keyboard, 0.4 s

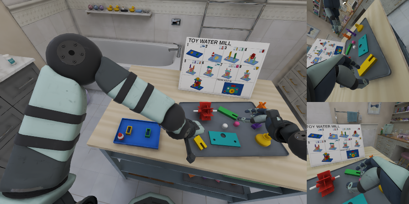R 350 398 287, -47 67 57, 78 1 62, 27, tips 12 12 104, 13 67 106, 6 36 62, -9 34 55. L 156 487 241, -2 99 11, -89 3 -46, 22, tips 12 -15 105, 13 -64 105, 5 -37 62, -9 -34 56. Base. Head 12 48. Camera 549, 0 74 67, 100 0 0

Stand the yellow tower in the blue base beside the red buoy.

R> x1 L> d40 r1 s5 i5 e4 j5
